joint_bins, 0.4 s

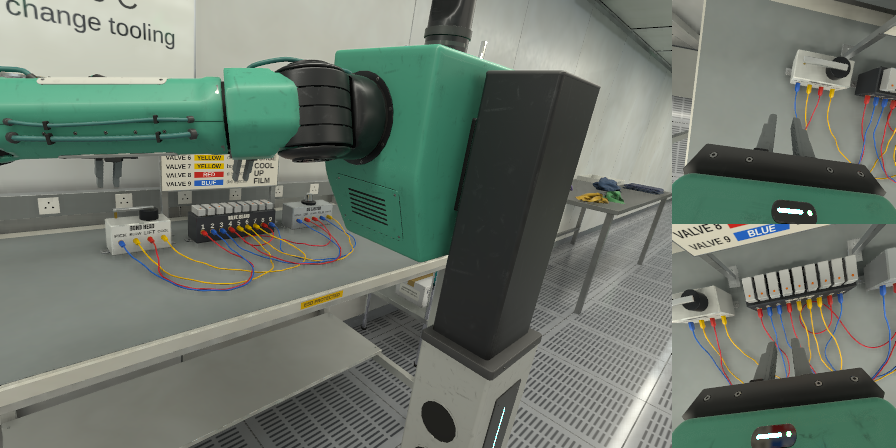R joints 94 10 -97 86 -106 80 -101, 654 54 235, 34 -1 -94, -1 -100 0, 22. L joints 75 63 -72 101 71 -79 37, 651 396 234, 35 0 -94, 0 -100 0, 22. Torso joints 737. Base. Camera -348 573 457, 70 -65 -29, -65 -75 11

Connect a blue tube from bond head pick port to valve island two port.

done
